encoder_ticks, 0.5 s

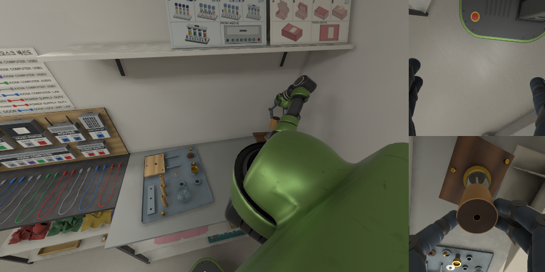R joints 81 65 58 37 -103 127, 252 -892 1143, -2 1 -100, -97 23 2, 37, tips 0 -28 145, 12 27 146, -12 26 146. L joints 0 -55 130 0 -108 0, 73 219 742, 13 0 -99, -99 0 -13, 126, tips 0 75 145, 12 -74 147, -12 -74 147. Torso joints 601. Base. Head -47 41. Camera 87 -65 1616, 52 -55 -65, -73 -68 0
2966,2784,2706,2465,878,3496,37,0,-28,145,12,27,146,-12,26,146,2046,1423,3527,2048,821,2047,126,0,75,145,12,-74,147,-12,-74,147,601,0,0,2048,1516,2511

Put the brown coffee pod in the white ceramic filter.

2973,2771,2682,2456,910,3474,22,0,-20,144,12,20,144,-12,21,145,2047,1423,3527,2047,821,2047,126,0,75,145,12,-74,147,-12,-74,147,602,0,0,2048,1516,2511
